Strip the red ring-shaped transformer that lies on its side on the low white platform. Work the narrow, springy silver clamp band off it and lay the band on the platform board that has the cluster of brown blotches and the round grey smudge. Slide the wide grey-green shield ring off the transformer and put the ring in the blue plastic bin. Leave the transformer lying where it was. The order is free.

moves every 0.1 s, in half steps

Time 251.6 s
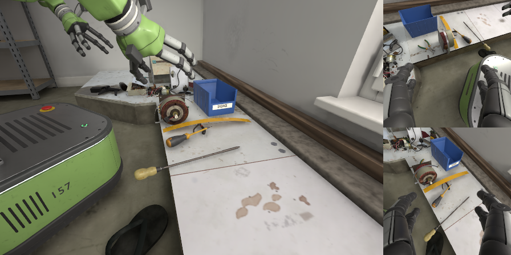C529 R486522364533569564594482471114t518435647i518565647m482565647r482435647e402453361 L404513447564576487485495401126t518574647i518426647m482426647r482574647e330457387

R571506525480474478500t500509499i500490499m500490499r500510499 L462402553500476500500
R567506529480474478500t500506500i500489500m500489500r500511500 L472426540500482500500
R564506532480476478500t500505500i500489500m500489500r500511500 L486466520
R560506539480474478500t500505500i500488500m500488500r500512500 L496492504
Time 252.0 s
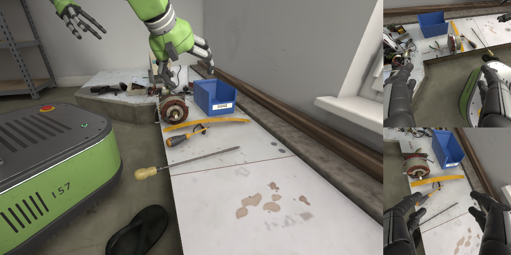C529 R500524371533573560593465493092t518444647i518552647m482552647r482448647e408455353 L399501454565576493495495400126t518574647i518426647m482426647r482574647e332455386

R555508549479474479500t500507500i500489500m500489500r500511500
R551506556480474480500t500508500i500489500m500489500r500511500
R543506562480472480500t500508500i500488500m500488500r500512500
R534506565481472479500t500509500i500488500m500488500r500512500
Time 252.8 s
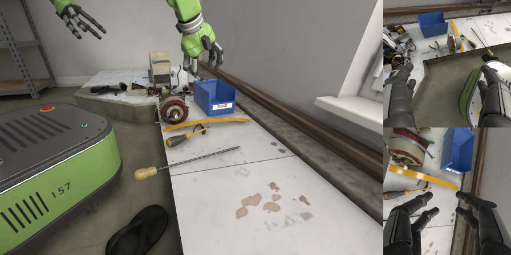C529 R513528397531581550574446541041t518467647i518524647m482524647r482476647e420457349 L399501454565576493495495400126t518574647i518426647m482426647r482574647e332455386

R486508571483470483500t500512500i500496500m500496500r500504500
R481506571483470483500t500501499i500497499m500497499r500503499
R475506568482470485500t500509497i500483495m500483495r500517495
R469506565482470485500t500504500i500499500m500499500r500501500
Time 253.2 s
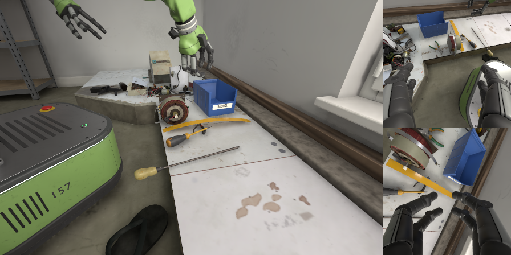C529 R509529411530584546556446562021t518477645i518514645m482514645r482486645e422458350 L399501454565576493495495400126t518574647i518426647m482426647r482574647e332455386

R461506562482470485500t500503501i500504501m500504501r500496501
R451506558482470485500t500501500i500502500m500502500r500498500
R444506554483470486500t500501501i500504501m500504501r500496501
R435506549483468486500
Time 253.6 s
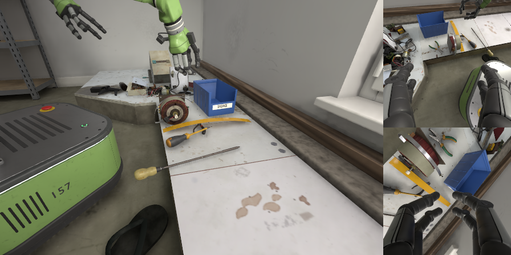C529 R498531423530586541535450579025t518479647i518519646m482519646r482481646e422458350 L399501454565576493495495400126t518574647i518426647m482426647r482574647e332455386

R430506543482468487500i500503501m500503501
R422506533482468487500
R420508525483468489500
R415508515483468489500
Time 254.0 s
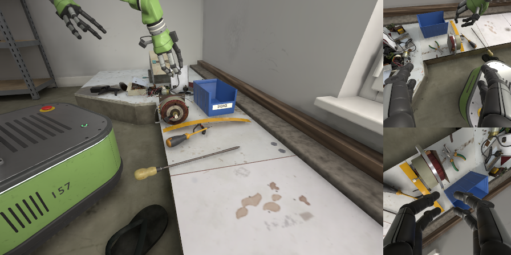C529 R482533430530589536511460591026t518479647i518521647m482521647r482479647e420457348 L399501454565576493495495400126t518574647i518426647m482426647r482574647e332455386

R417508508482466490500
R415506501482466490500
R414508494483466492500
R411508491483468492500
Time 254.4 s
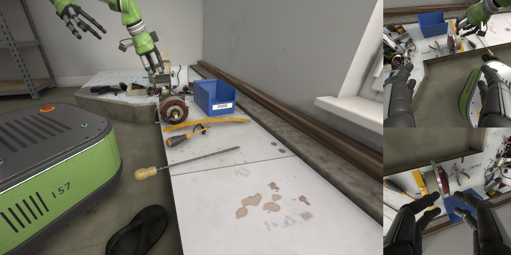C529 R465534429529591531486472595026t518479647i518521647m482521647r482479647e418457342 L399501454565576493495495400126t518574647i518426647m482426647r482574647e332455386

R411508488483468492500
R433506491486476494500
R467502496493488499500
hold
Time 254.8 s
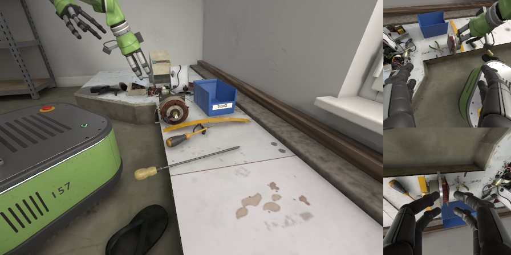C529 R453535428529592527472481594026t518479647i518521647m482521647r482479647e419456339 L399501454565576493495495400126t518574647i518426647m482426647r482574647e332455386

hold
hold
R500504500 L500504500
R500514500e500518497 L500514500e500516500
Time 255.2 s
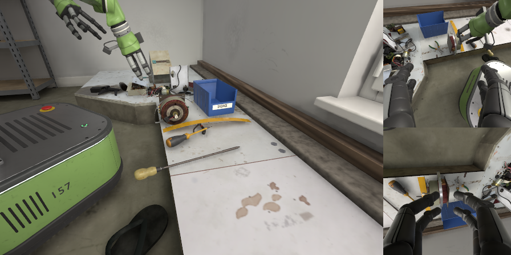C529 R453536428528592527473480594026t518479647i518521647m482521647r482479647e419456339 L399502454565576493495495400126t518574647i518426647m482426647r482574647e332455386

R499528499e500534497 L500528500e500532500
R500542500e500546497 L499542499e499546499
R500552500e500548500 L500552500e499548499
R501558499e501550501 L500560500e500550500
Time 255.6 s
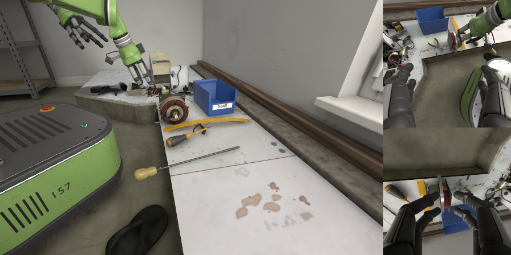C529 R453546428528592527473480594026t518479647i518521647m482521647r482479647e419465339 L399512454565576493495495400126t518574647i518426647m482426647r482574647e332463386

R500554500e500550500 L500554500e500550500
R500550500e500548500 L499548499e499548499
R500544500e499546499 L500542500e499546499
R500544500e500546500 L500546500e500546500
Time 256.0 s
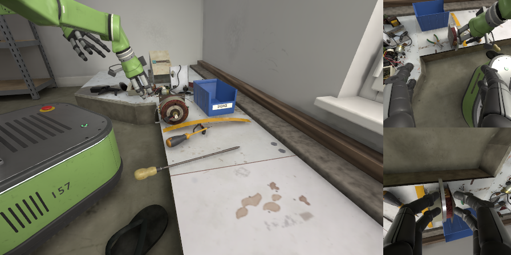C529 R454556428528592527473480594026t518479647i518521647m482521647r482479647e419475339 L399522454565576493495495400126t518574647i518426647m482426647r482574647e332473386

R500544500e500546500 L500546500e500546500
R500544500e500546500 L500544500e499546499
R500540500e500546497 L500538500e499546499
R499530499e499542496 L500530500e500544500
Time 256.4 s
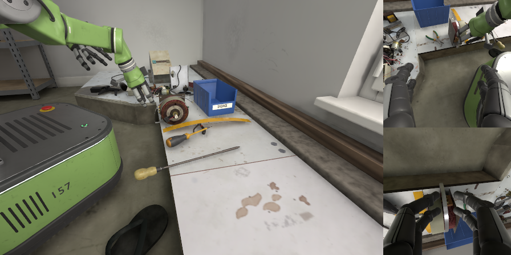C529 R454565428528592527473480594026t518479647i518521647m482521647r482479647e419484339 L399531454565576493495495400126t518574647i518426647m482426647r482574647e332483386

R499516499e499526496 L500516500e500526500
R500504500
hold
hold
hold
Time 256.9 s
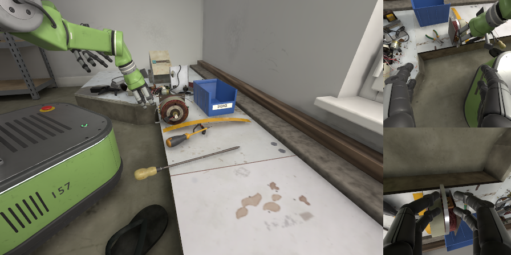C529 R453566428528592527473480594026t518479647i518521647m482521647r482479647e419488339 L399532454565576493495495400126t518574647i518426647m482426647r482574647e332486386

R504534501501498499500
R510566504
R510576501
R507562501
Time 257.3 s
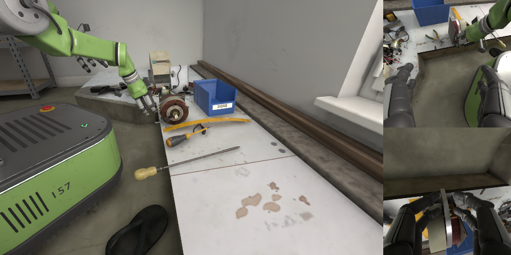C529 R455576429528592528472480594026t518479647i518521647m482521647r482479647e419489342 L399532454565576493495495400126t518574647i518426647m482426647r482574647e332486386

R506548500
R507536501
R510528501
R511520503
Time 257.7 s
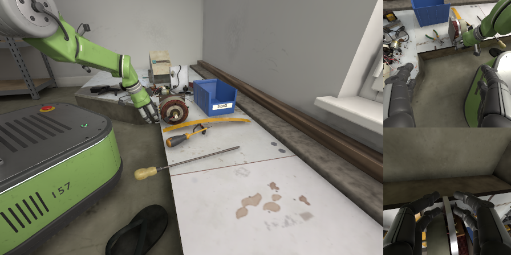C529 R457585429528592528472480594026t518479647i518521647m482521647r482479647e420490346 L399532454565576493495495400126t518574647i518426647m482426647r482574647e332486386

hold
R503502500
hold
hold
Rt500506500i500495500m500495500r500505500
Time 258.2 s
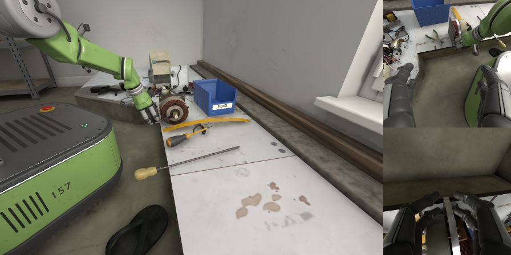C529 R458586429528592528472480594026t518479647i518521647m482521647r482479647e421490347 L399532454565576493495495400126t518574647i518426647m482426647r482574647e332486386

hold
Rt500506500i500495500m500495500r500506500
Rt500506500i500495500m500495500r500506500
Rt500506500i500495500m500495500r500506500
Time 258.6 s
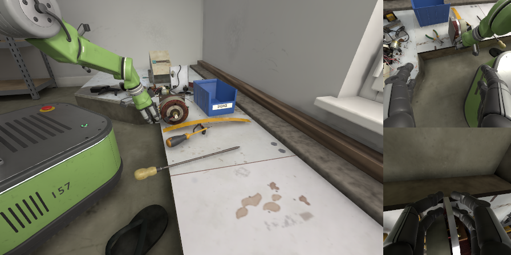C529 R458586429528592528472480594011t518488647i518514647m482514647r482486647e421490347 L399532454565576493495495400126t518574647i518426647m482426647r482574647e332486386

Rt500506500i500495500m500495500r500506500
Rt500506500i500495500m500495500r500506500
Rt500505500i500495500m500495500r500506500
Ri500495500m500495500r500505500
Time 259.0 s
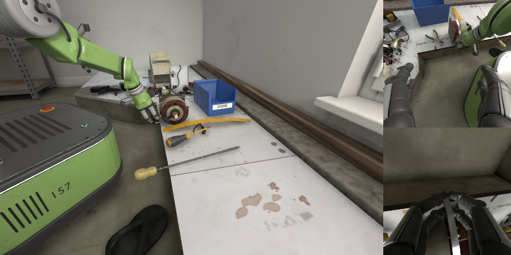C529 R458586429528592528472480594000t518494647i518509647m482508647r482493647e421490347 L399532454565576493495495400126t518574647i518426647m482426647r482574647e332486386

Rt500502499i500498499m500498499r500502499
Rt500510495i500486494m500487494r500513494
Rt500513493i500482491m500482491r500518491
Rt500506497i500491496m500492497r500508496
R496492499t500503498i500495498m500496498r500504498
R489478497i500496498
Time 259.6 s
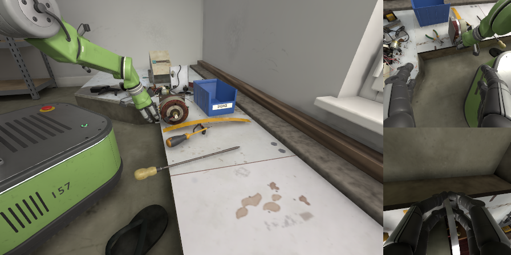C529 R457585429528592528472480594000t518495647i518507647m482507646r482494646e421490347 L399532454565576493495495400126t518574647i518426647m482426647r482574647e332486386

R477472494t500503498m500496498
R465480490m500496498
R456490490r500504498
R453496490
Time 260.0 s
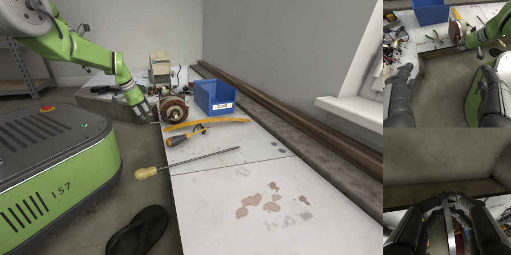C529 R450582427528592528472480594000t518495646i518508646m482507646r482494646e420489342 L399532454565576493495495400126t518574647i518426647m482426647r482574647e332486386

R456494490
R459488490i500496498
R473476493m500496498
R489462497
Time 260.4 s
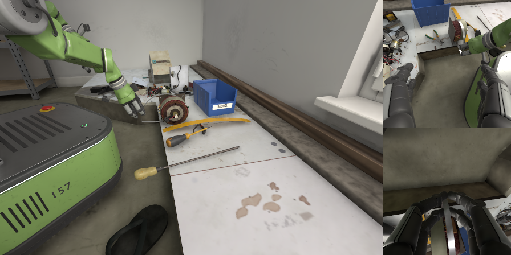C529 R443578426529592528472480594000t518495646i518508646m482507646r482494646e421489338 L399532454565576493495495400126t518574647i518426647m482426647r482574647e332486386

R503454500t500503499
R510452501t500502499
R511452503
R513452504
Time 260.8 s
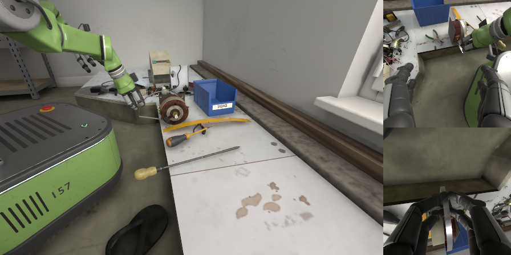C529 R444568426528592528472480594000t518495646i518508646m482507646r482494646e420487335 L399532454565576493495495400126t518574647i518426647m482426647r482574647e332486386

R507450501499500501500
R493450499497500503500m500497498
R483450497497500506500
R475452495499500507500t500515492i500480489m500480489r500520488
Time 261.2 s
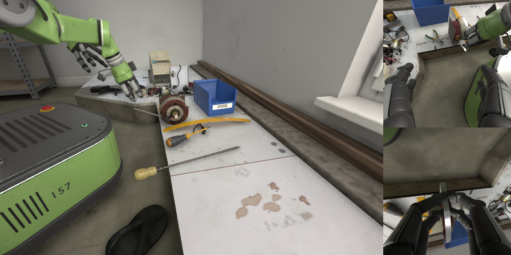C529 R443558426525593527472480594000t518495646i518507646m482507645r482495646e420486334 L399532454565576493495495400126t518574647i518426647m482426647r482574647e332486386

R473450493499500507500t500527483i500465475m500465476r500535474
R477444494t500532477i500458466m500458467r500541465
R490434499t500531478i500458467m500460468r500540467
R506422503
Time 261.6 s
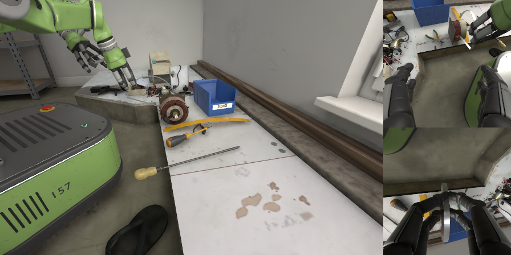C529 R439546425523594527473480594000t519498645i518507645m482504644r482497644e420483331 L399532454565576493495495400126t518574647i518426647m482426647r482574647e332486386

R517414506m500461469
R521412504i500457467m500460469r500541467
R518432504
R510466501499500499500
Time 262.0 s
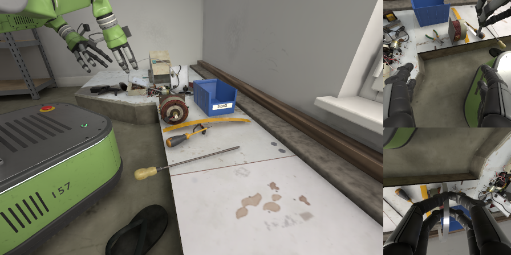C529 R443530426523594527473480594000t519498645i518507645m482505644r482496645e419481333 L399532454565576493495495400126t518574647i518426647m482426647r482574647e332486386

hold
Rt500528481i500460470m500462472r500539470
Rt500526483i500462473m500464474r500537473
R518500501501508501500t500527482
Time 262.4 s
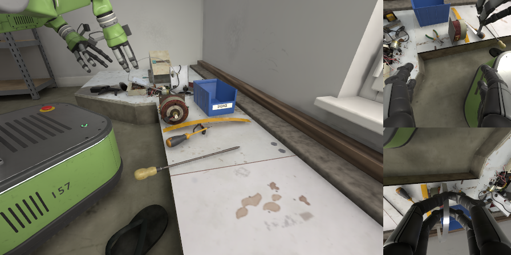C529 R443530426523594526473480594000t519498645i518507645m482505645r482496645e419481333 L399532454565576493495495400126t518574647i518426647m482426647r482574647e332486386

R552502501504522504500
R576502499506534506500r500538472
R582502497506538506500t500529481i500460471m500462472r500539470
R585502494506540506500t500531478i500457467m500459468r500542466
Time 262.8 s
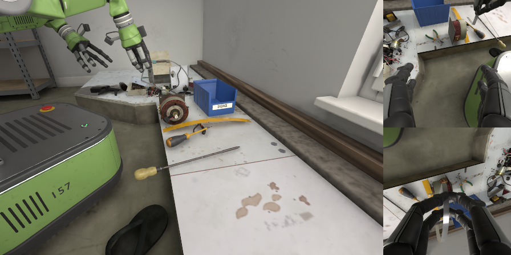C529 R458531425525594524496476597000t519498645i518507646m482505645r482496645e417482337 L399532454565576493495495400126t518574647i518426647m482426647r482574647e332486386

R592504489506540506500
R596504482504538504500i500457466
R596504477504538504500
R597502470506540506500
